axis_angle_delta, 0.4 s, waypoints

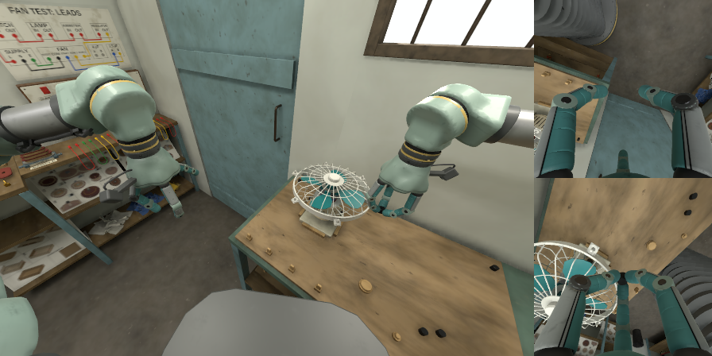R 443 -240 244, 0 1 -100, -91 41 0, 9, tips 0 -13 146, 10 6 145, -11 6 145. L 363 277 270, 0 0 -100, -38 92 0, 102, tips 0 34 146, 29 -17 146, -95 -55 130. Base. Camera 110 11 593, 76 10 -64, 13 -99 0

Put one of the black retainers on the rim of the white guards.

right position: 2.0 7.3 6.5; rotation: 0.00 0.00 1.00 9.9; gripper: 0.0; thumb: 0.0 1.1 -0.6; index: -1.3 -0.8 -0.8; middle: 1.4 -0.8 -0.9
left position: 0.0 0.0 0.0; gripper: 10.2; thumb: 0.0 0.0 0.0; index: -0.1 0.0 0.0; middle: 0.0 0.0 0.0
base: 0.0 0.0 0.0
